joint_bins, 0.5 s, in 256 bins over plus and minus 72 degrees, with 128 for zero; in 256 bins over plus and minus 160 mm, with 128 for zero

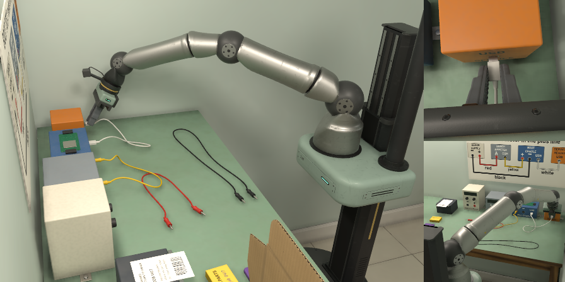R joints 32 65 3 45 18 44 -41, 769 -358 53, 52 0 -86, 0 -100 0, 15. Torso joints 473. Base. Camera 874 1077 743, -31 -82 -48, -94 33 4

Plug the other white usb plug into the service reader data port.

126 134 127 115 127 135 131 0 128 128 128 128
